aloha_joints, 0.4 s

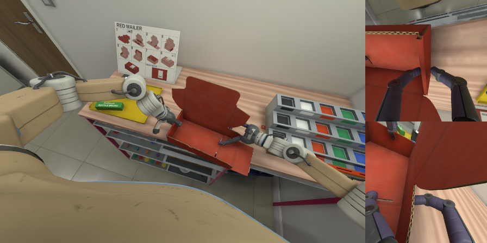R joints 38 25 -71 52 -13 30 98, 496 -89 933, 44 84 -33, 86 -27 44, 66, tips 0 -100 128, 0 -18 117. L joints 57 35 -80 97 -57 -33 38, 417 166 943, 30 -24 -92, 16 97 -20, 16, tips 0 16 146, 0 -16 147. Torso joints 675. Base. Head 17 57. Camera 83 21 1531, 51 16 -84, 29 -96 0
[0.989, 0.608, -1.396, 1.694, -0.999, -0.580, 0.656, 0.13, 0.000, 0.016, 0.146, 0.000, -0.016, 0.147, 0.669, 0.432, -1.234, 0.906, -0.226, 0.517, 1.714, 0.52, 0.000, -0.100, 0.128, 0.000, -0.018, 0.117, 0.675, 0.000, 0.000, 0.000, 0.299, 0.999]

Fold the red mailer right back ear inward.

[0.985, 0.608, -1.396, 1.688, -0.986, -0.576, 0.644, 0.00, 0.000, 0.008, 0.146, 0.000, -0.009, 0.147, 0.667, 0.432, -1.236, 0.907, -0.224, 0.517, 1.708, 0.52, 0.000, -0.099, 0.130, 0.000, -0.018, 0.117, 0.675, 0.000, 0.000, 0.000, 0.298, 0.999]
